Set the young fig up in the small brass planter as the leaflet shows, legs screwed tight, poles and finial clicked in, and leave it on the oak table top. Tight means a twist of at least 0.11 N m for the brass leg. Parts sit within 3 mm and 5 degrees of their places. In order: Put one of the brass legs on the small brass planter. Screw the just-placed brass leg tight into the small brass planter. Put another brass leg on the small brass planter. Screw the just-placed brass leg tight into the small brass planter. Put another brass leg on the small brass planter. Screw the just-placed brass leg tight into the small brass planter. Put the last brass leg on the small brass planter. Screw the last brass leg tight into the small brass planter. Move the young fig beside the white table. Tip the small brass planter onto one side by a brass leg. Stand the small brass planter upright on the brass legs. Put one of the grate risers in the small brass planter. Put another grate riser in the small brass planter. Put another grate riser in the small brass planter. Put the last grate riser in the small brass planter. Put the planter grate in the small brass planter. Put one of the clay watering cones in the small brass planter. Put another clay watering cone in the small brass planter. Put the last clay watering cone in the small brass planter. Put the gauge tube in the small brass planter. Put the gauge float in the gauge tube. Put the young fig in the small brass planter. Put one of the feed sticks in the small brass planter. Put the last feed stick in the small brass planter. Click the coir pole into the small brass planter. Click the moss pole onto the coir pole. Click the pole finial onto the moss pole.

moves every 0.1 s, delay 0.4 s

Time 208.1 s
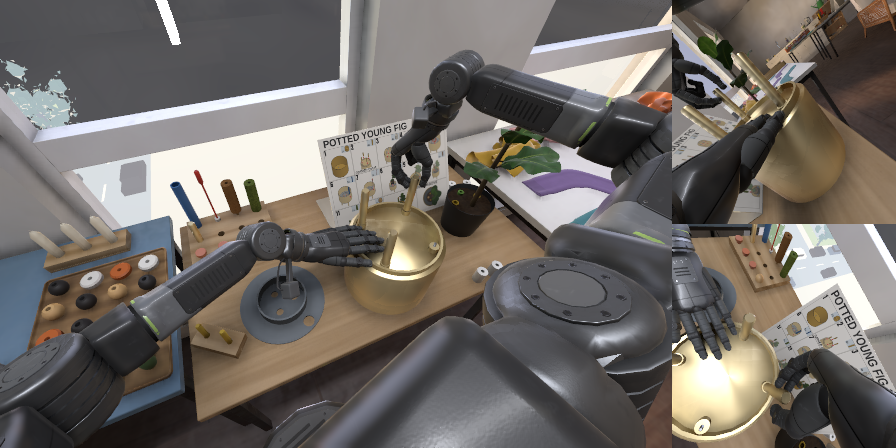C549 R542599371537591481420542542022t516529623i525565624m506568625r490543556l478542551e601546319 L502636337528595512410530467029t556396574i527357597m504347601r482355597l460377585e420586265 E462548

R500500498500445500500i499500500l501499502 Lm503519517
R501500499500446500500t500499501i499501500r500500502l501498503
R501499499500446500500r500500502
R501499499500446499500i500501500l500500502
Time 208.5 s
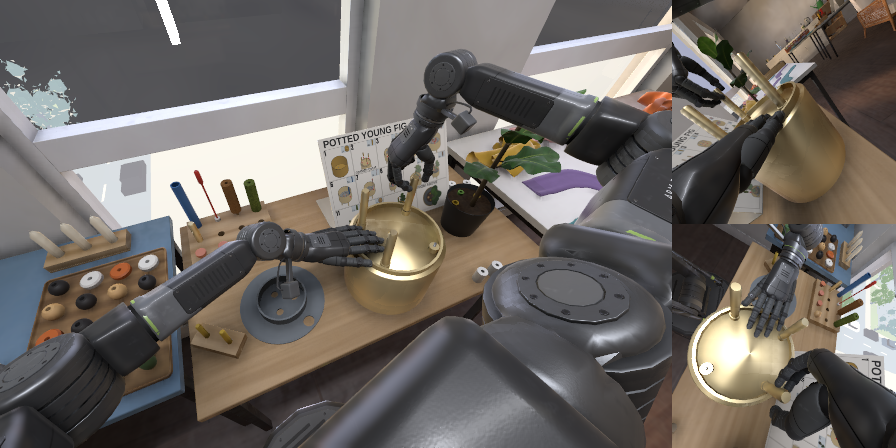C549 R542599371541591509411542482024t516527623i525566625m506568625r490542558l478541553e599548322 L502636337528595511410530467029t556396574i527357597m504347601r482355597l460377585e420586265 E462548

R501499499500446499500r500500502l500500502 Lt494499501
R501500500500446500500r500500502
R502500500500447500500r500500502l500500502e499498502
R502500500500446499500t500499500r500500502 Lt493498501m502519517
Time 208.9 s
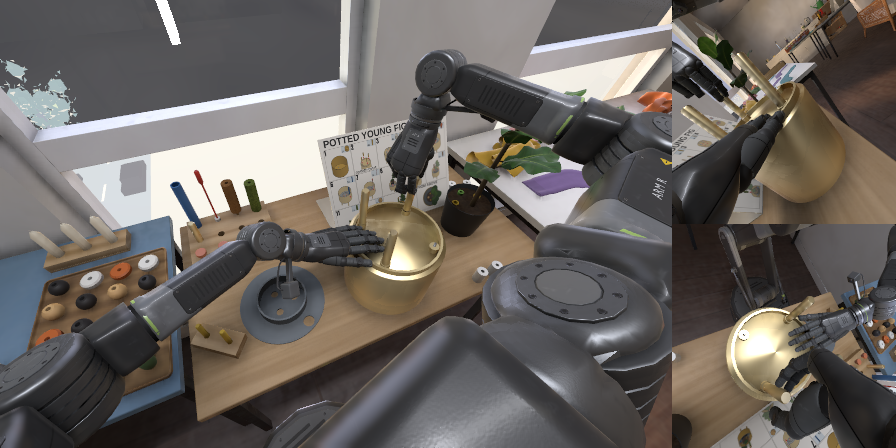C549 R542599372519591538458542420026t515526624i524567625m506568625r490541561l479539556e596550325 L502636337528595511410530467029t556396574i527357597m504347601r482355597l460377585e420586265 E462548

R501499501500451499500r500500502l501500502 Lt495498501
R500500501499462500500i500501500 Lt493498501
R500499501499476500500r500499501 Lt494498500
Rr500499501 Lt495498500
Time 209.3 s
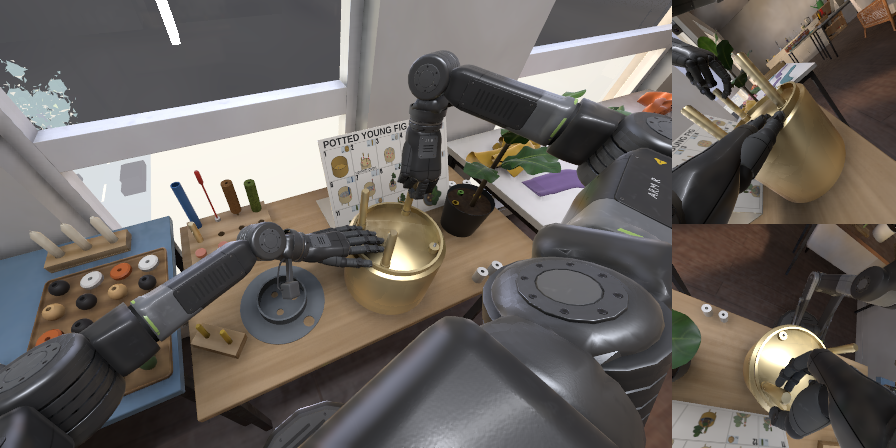C549 R542599372491590542517543411026t515526624i524567625m506568625r490541563l478539558e595550325 L502636337528595511410530467030t556396574i527357597m504347602r482355597l460377585e420586265 E462548

hold
R499500500500500500500
Lm502519518
hold
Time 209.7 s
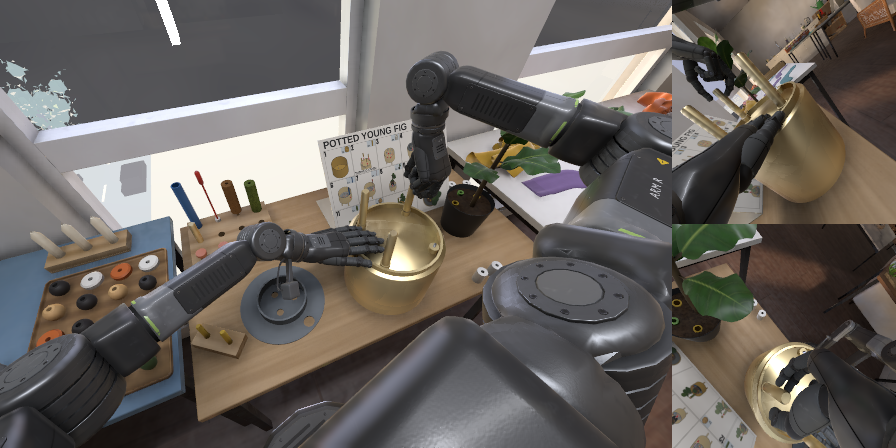C549 R542599372473591532557542429027t515526624i524568625m506568625r490541565l479539560e596550325 L502636337528595511410530467029t555396574i527357597m504347602r482355597l460377585e421586265 E462548

Rt500502500i500498500m500497500
R499499500500497500500t500508500i500492500m500495500 Li499501502m502520518
R499499500500495500500t500505500i500493500m500495500 Lm502521518
R499499501500496500500t500504500i500498500m500499500 Li500501501
R499499501500500500500t500504500i499501499 Li500504504l499500501
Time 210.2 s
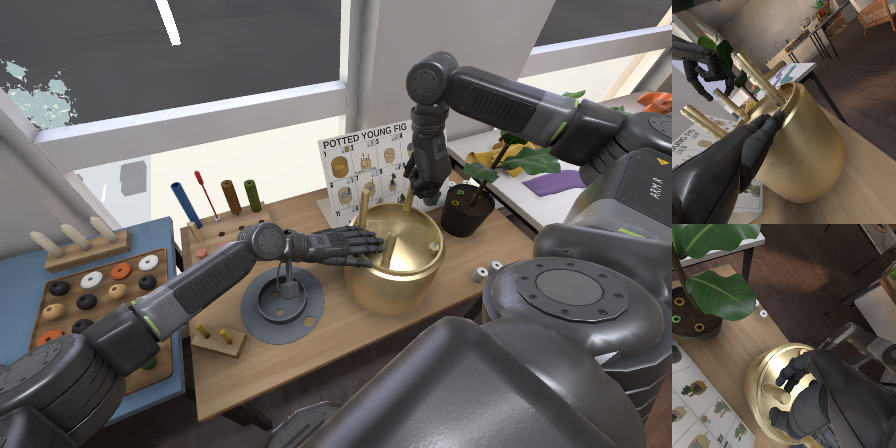C549 R542599372473591532557542429027t515526624i524568625m506568625r490540566l479539560e596550325 L502636337528595512410530467030t556396574i527357597m504346602r482355597l460377585e421586265 E462548

R498500501501510500500 Lt496499500i500501501m503519517
R498500500500522500500t500504498i499495499m500496498 Lt496499500
R498500500500537500500t502516494i499489498m500489496r500500498l500500498 Lt495499500i500500499m502518515l500502502
R497500500500548500500t503527488i498484495m500483493r500500497 Ll501502503
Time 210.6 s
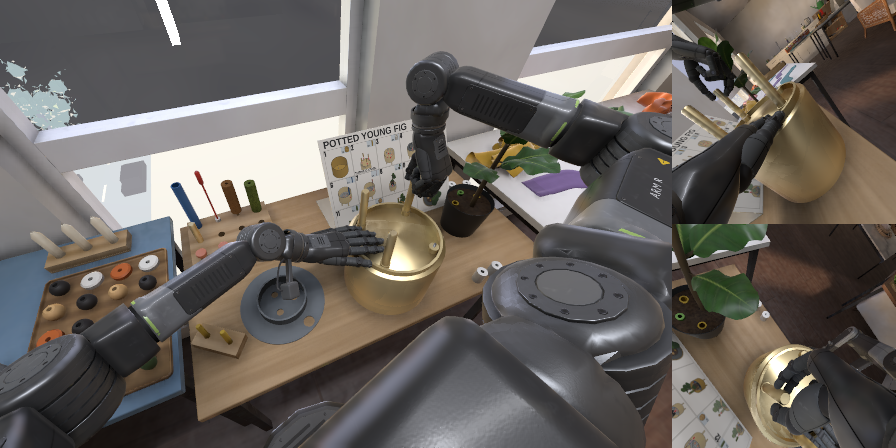C549 R542599372472591531560542432018t515531624i524563626m506565626r490540566l479539560e596550325 L502636337528595512411530467029t555396574i526357597m504347602r482355597l460377585e420586265 E462548

R496499500500553500500r500500497l501500497 Lt494498500i500500499m503517515
R496499501500555500500t504529486i497486494m499482492r500500497 L497510499t497498500i501500498m503518515l500501501
R497499502501554500500i497486495r500500497l501501497 Li501500498m503517515l500502503
R497499502501555500500r500500497 Lt495498499i501500498l500502502
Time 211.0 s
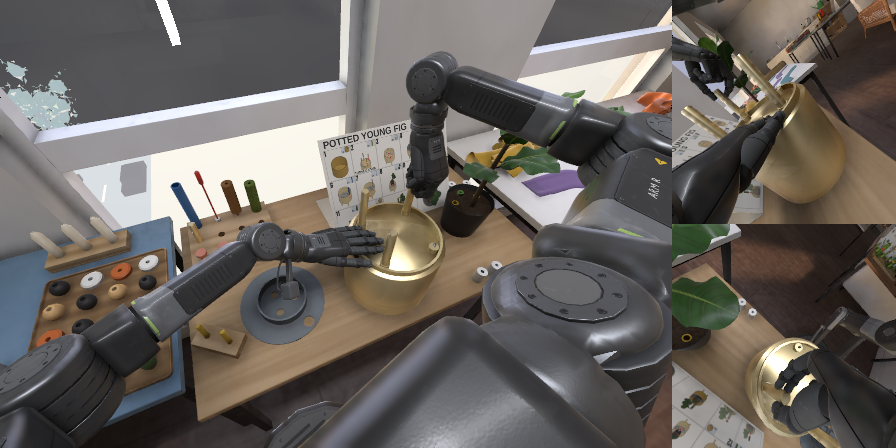C549 R542599372486591539530542414014t515534623i524562625m506565625r490540565l479539559e595550326 L502636337528595512411530467029t555397575i526357598m504347603r482356598l460377585e420586265 E462548

R497499502501554500500t504528487r500500497l500500498 Li500500497
R498499503501554500500r500501497l500500498 Li501499496l499500500
R498499503502554499500 Lt494498500i501499495m502516514
R499499503502555499500 Li500500499
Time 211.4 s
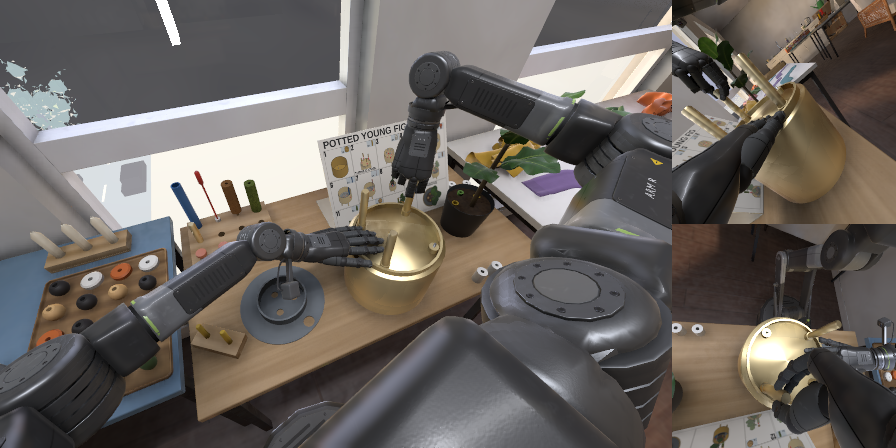C549 R542599371518591537461541417012t515535623i524561625m506565625r490540561l479539555e595550325 L502636337528595512410530467029t556396575i527357598m505347603r482356598l460377585e420586265 E462548

R499499503501554499500r499501498l500501499 Lt493498500i499501502l500503502
R500500503501554499500 Li499501503l500503502
R500500503500554498500 Lt493498501i500501503l500501500
R501499503500555498500i497485494r500501499l500501499 L497509499i500500501m503517515
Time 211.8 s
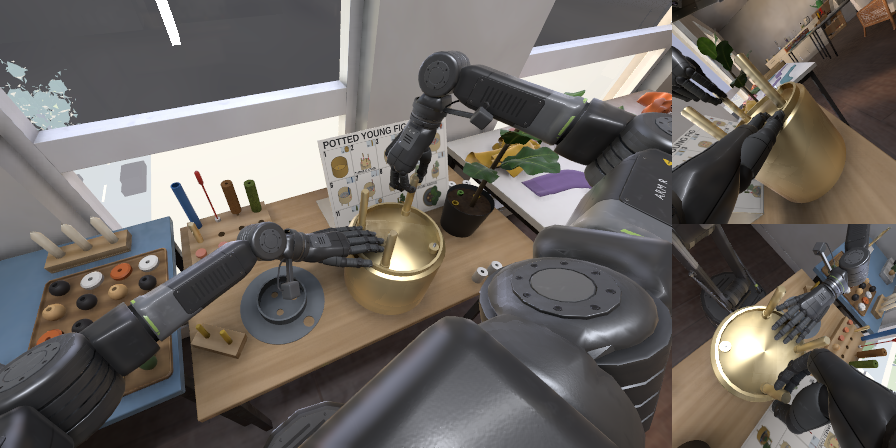C549 R542599371537591517418541461012t515535623i524561625m505565625r491541558l479540553e597549323 L502636337527595512410530467029t556396574i527357595m504347602r482356598l460376585e420586266 E462548

R502499503500555499500 Lt493498501i500501502l499499499
R502500502500554499500 L497510499t494499501l500499500
R502499501500555499500 Li500500501
R502499501499554498500
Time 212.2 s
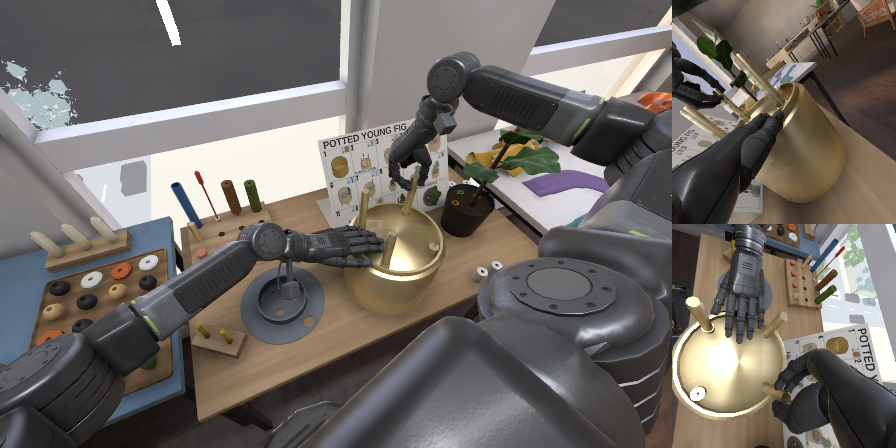C549 R542599371539591486414541530012t515535623i524561625m505565625r490542556l479541552e600547320 L502636337527596512410530467029t555396574i527357596m504347602r482355597l460378586e420586266 E462548

R502500500499554499500 Li500500501
R502500500499554499500 Lt493498502i500503503l500501501
R502499499499554499500 Lt494499502i500504504
R502500499498554500500 Lt494498501i500501500l500501501
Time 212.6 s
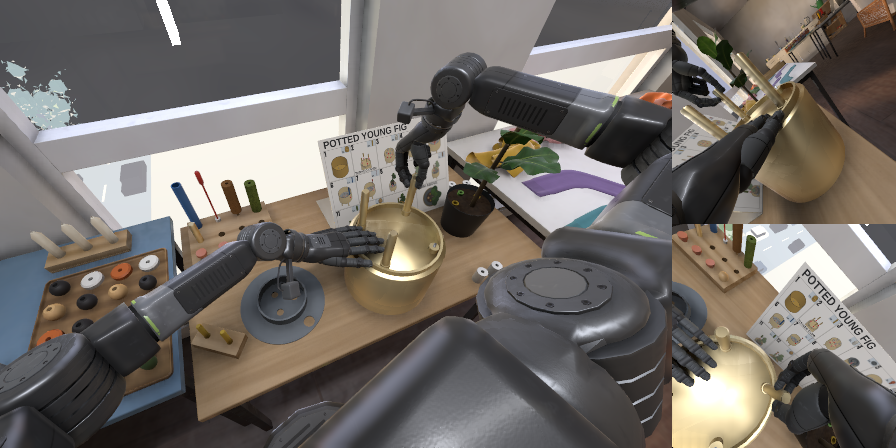C549 R542599371513591461468541586012t516535623i523561625m505565625r490543556l478541551e602544317 L502636337527595511410530467030t555396574i527356596m504346601r482355597l460376584e420586265 E462548

R502500498498555500500 Li500500499
R501499498498552500500 Li500499498
R500499498499544500500t502528487 Lt495499501i500500498
R500500498499532501500 Lt494499501i500500498m503516515
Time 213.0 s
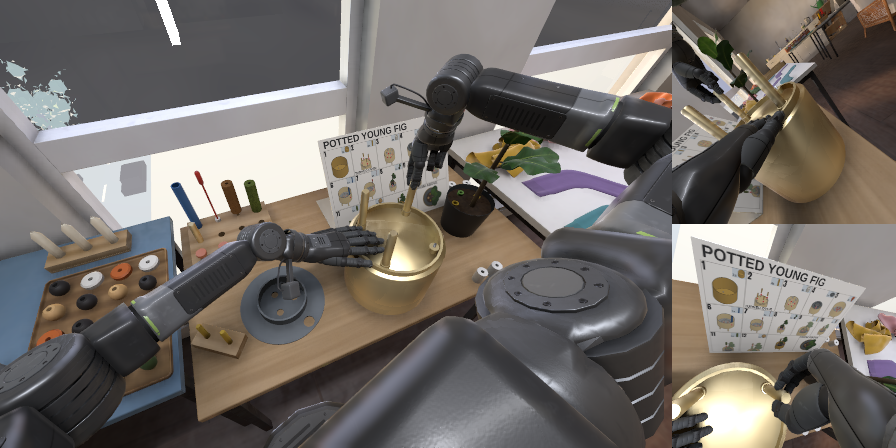C549 R542599371483591463537541583012t516535623i523561625m505565625r490543556l478541551e602544318 L502636337528595511410530467029t555396575i527357598m504347602r482355598l460377585e421586265 E462548

R500500499499518501500t501521492i498488496m500486494r500501500 Li500500498
Rt501518493i498490497m501487495 Li500500498
Rt501520492i498489496 Li500500497
Rt501524490i498487495m500485494 Lt493498501r500500499
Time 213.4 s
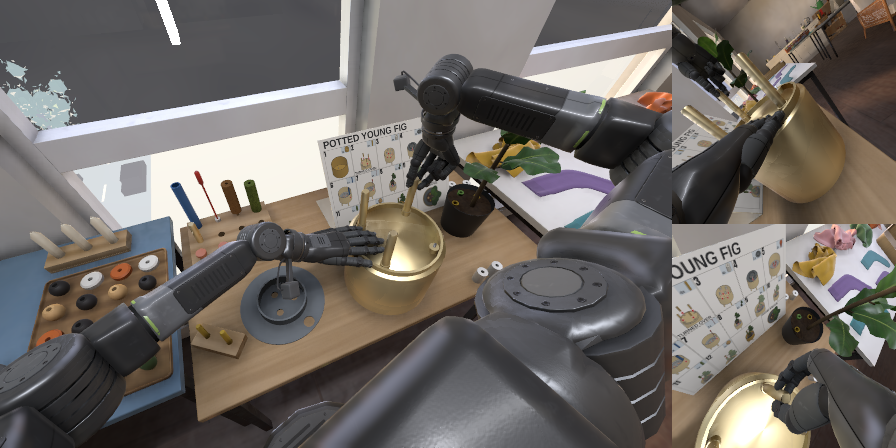C549 R542599371464591480579541545012t516535623i523561625m505565625r490543556l478541551e600546320 L502636337528595511410530467029t556396574i527357598m504347602r482355598l460377585e420586265 E462548

Rt500521492i498489496m500487495
R498499500499501501500t500511497i499495499m500493498 Li500501500
R498499499500504501500t501500500i500501500m501500500 Li500500502r500500501l500501501
R498499499500499501500t500499500i500501500m500501500 Lm503517516
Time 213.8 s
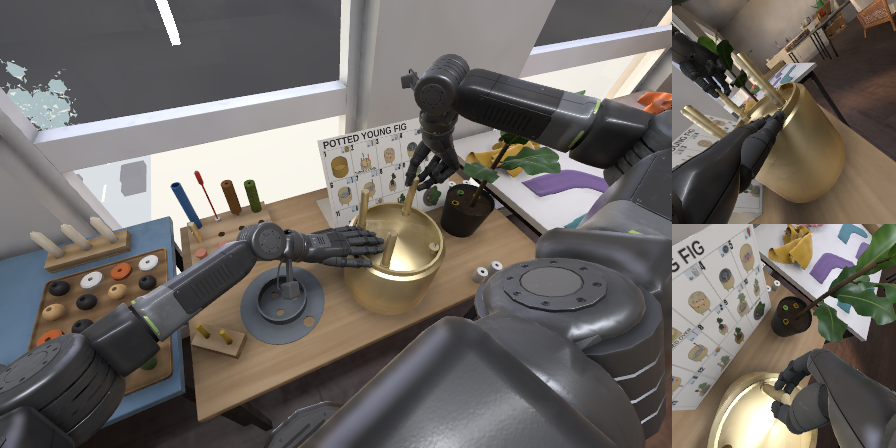C549 R542599371461591486585541532013t516534624i523561625m506564625r490543556l478541551e600547320 L502636337528595511410530467030t555396574i527356597m504346602r482355597l460377585e420586265 E462548

R498500500500487500500t500499500i500501500m500502500 Li500502503
R498500501500471500500t500498500i499501500m500502500 Li500501501
R498500501500457500500t500497500i499502500m500503500 Li500501502
R498499502500449500500t500496500i499503500m500503500
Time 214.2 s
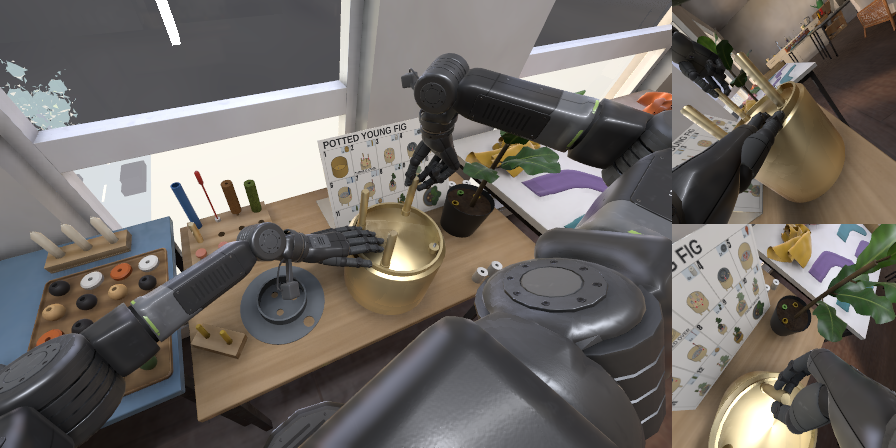C549 R542599371461591486586542530015t516533624i524562625m506565626r490543556l478541551e599547321 L502636337527595511410530467030t555396574i527357595m504346601r482355596l460377585e420586265 E462548

R497499502500446500500m500501500 Lt494499501
R497499501500446500500t500499500i500501500 Li500501501
R497500501500446500500 Lm503517515
R497500500500446500500 Lr500501501
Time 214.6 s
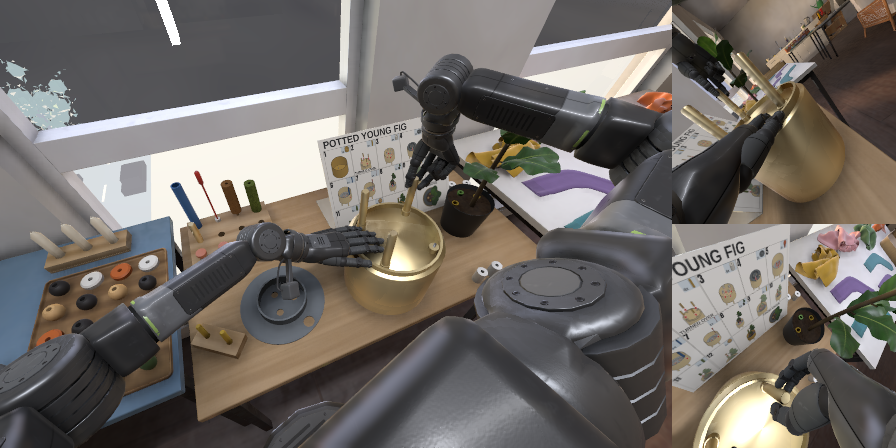C549 R542599371468591473569542559020t516531624i523565625m506568626r490543556l478541551e601546319 L502636337527595511410530467030t555396574i527356596m504346601r482355597l460377585e420586265 E462548

R497499500500446500500t500499500i500499500 Lt493498501
R497499500500446500500t500498500r500500503l501498502 Lm503518516
R497499499500446501500
R498500498500446501500r500499502l500499502 Lt494498501
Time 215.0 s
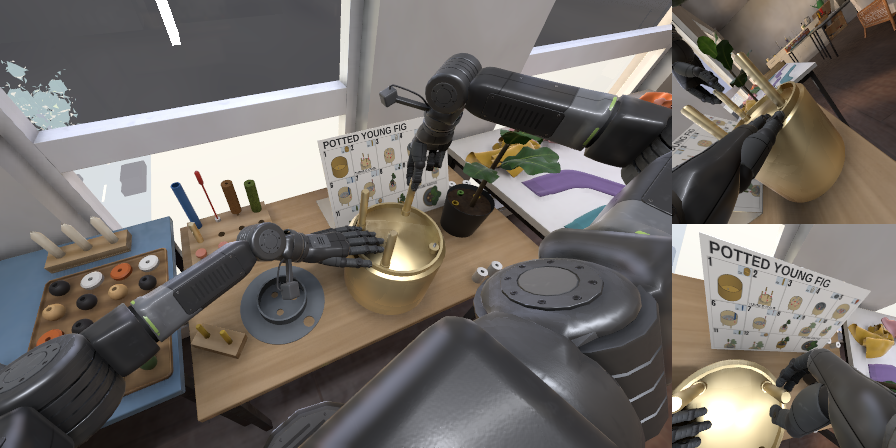C549 R542599371497591458508542590024t516529624i523567625m506569626r490543556l478541551e602544318 L502636337527595511410530467030t555396574i527356596m504346602r482355597l460377585e420586265 E462548

R498500498500445500500m500499500r500500502l500500502
R499500498500446500500r500499502
R499499498500445500500 Lt491498501
R499499498500446500500l500500501 Lt492498501l499501501
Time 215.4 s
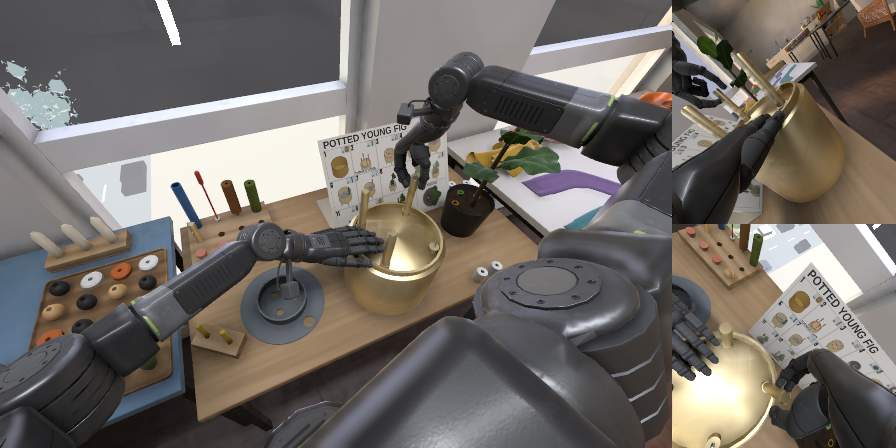C549 R542599371530591470435542564025t516527624i523567625m506569626r490543559l479540553e601545319 L502636337527595511410530467030t555396575i527356596m504346601r482355597l460377585e420586265 E462548

R500499498500446500500r500499501 Lt494499501
R500500498500445500500
R501500499500446500500i500501500r500499502l500500502 Li500501502l500501501
R501500499500446500500 Lr501501501
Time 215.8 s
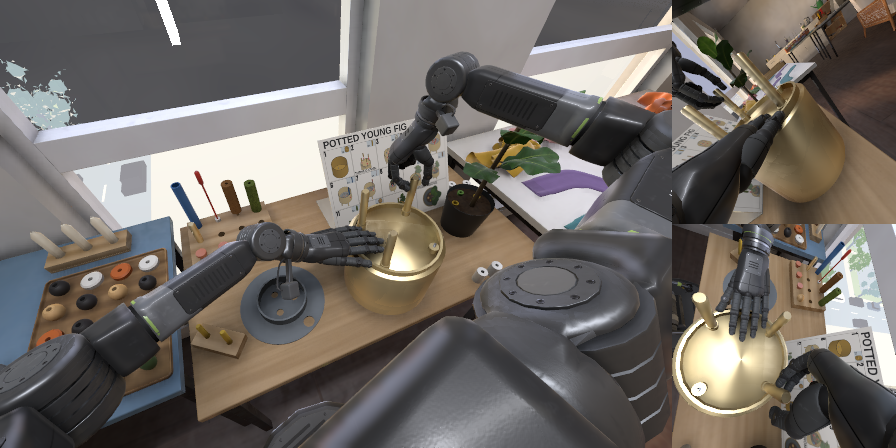C549 R542599371542591500409542499025t516527624i523567625m506568626r490542561l478540555e598548322 L502636337528595511410530467030t555396575i527356596m504346602r482355597l460377585e420586265 E462548

R501499499500447500500 Li500501501
R501499499500446499500l501500500 Lt493498500i500502502
R501499500500446499500r500500501l501500501 Li499505505m502518516
R501500500500446500500r500500502 Li500501500r500501501
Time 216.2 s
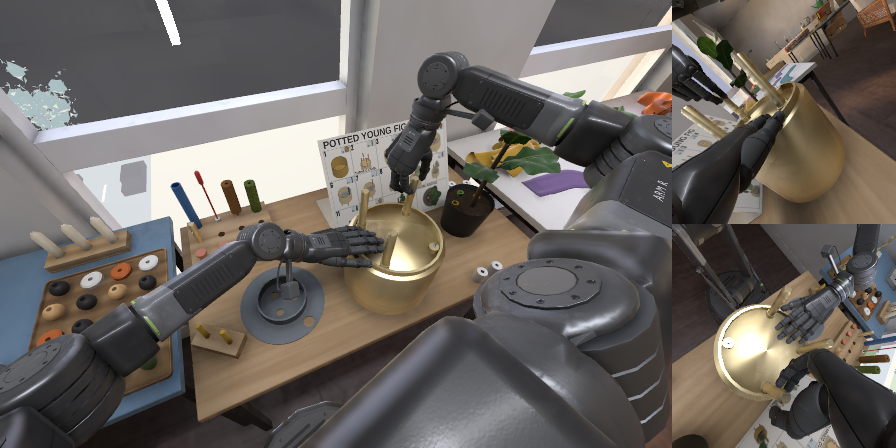C549 R542599372529591530436542436025t516527624i523567626m506568626r490541562l478540556e596551324 L502636337528595511410530467030t555396575i527356597m504346602r482355597l460378585e420586265 E462548

R501500500500446500500t499499501l500500502 Lt492497500
R502500501500452499500r500500502 Li500500499m503518516
R501499501500462499500t500499500 Lt493498500i500500499l500500501
R500499501499476500500 Lt494498500i500500499
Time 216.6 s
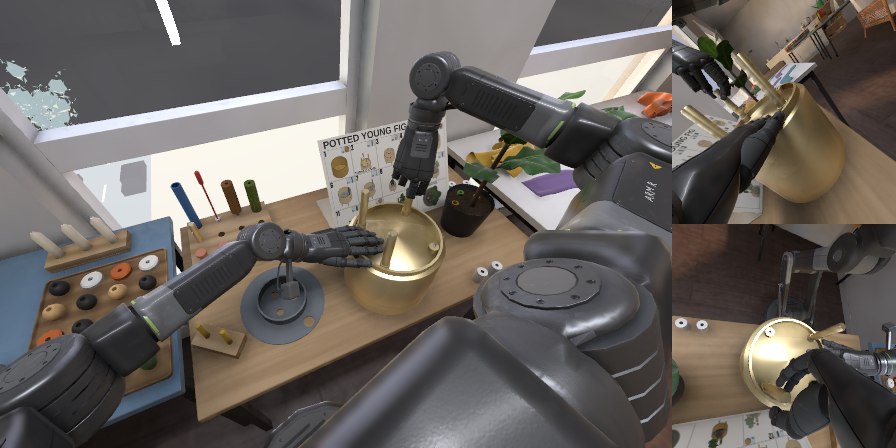C549 R542599372500591542500542409026t516527624i523568626m506568626r490541563l479539557e595552325 L502636337528595511410530467029t555396575i526357598m504347602r483355598l460378586e420586265 E462548

R499500500499489500500 Li500501498
R499500500 Ll501503503
Li500502500
Li501500498m503518516
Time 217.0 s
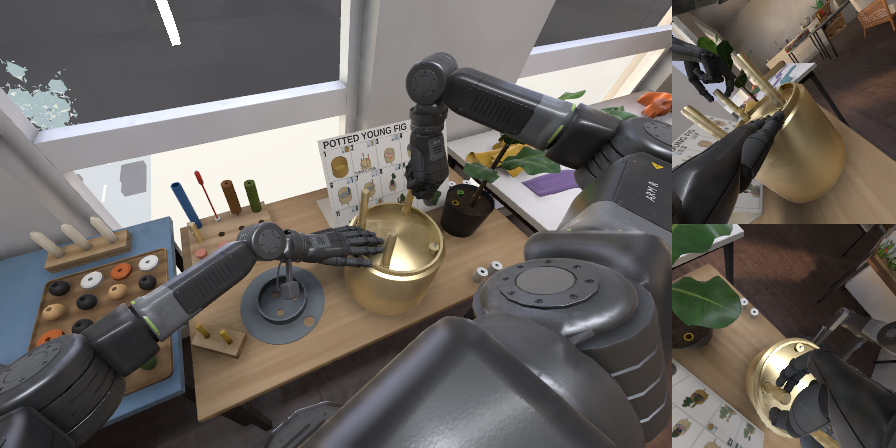C549 R542599372475591534553542427027t515526625i523568625m506568626r490541566l479539559e596552325 L502636337528595511410530467029t555396575i526357598m504347602r483356598l460377585e420586265 E462548

Rt500503500i501497500m500496500 Li501500500r499500500l499500500
R499499501500497500500t500505500i501495500m500494500 Lm503518516
R499499501500495500500i500495500m500494500 Li500500502
R499499501501496500500t500504500i500494500m500499499 Li499501503l500501500
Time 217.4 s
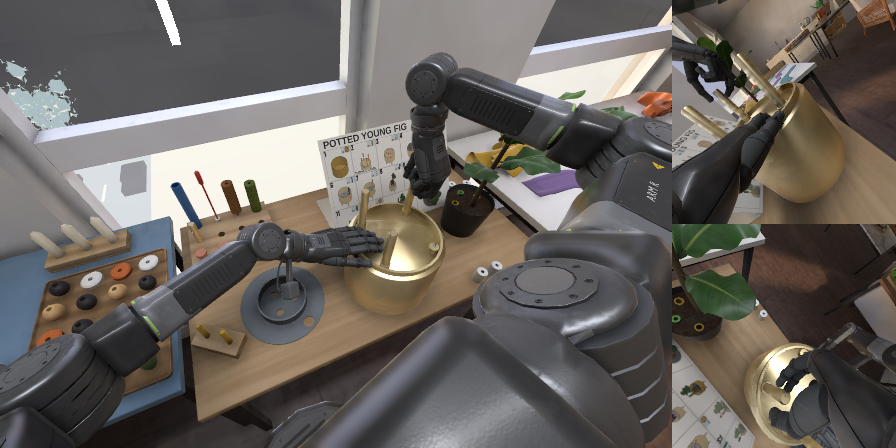C549 R542599371473591532557542429027t515525624i523568626m506568626r490541566l479540559e596552325 L502636337527595512410530467029t555396574i527358596m504347602r483356598l461378586e420586265 E462548

R499500501501500500500t500504500i500499500 Li499501502
R499500501500511500500t500504500 Lt495498500
R498500500500524500500t499504500 Lr500500501
R497500500500539500500t500505498i499494498m500496498 Ll500500501
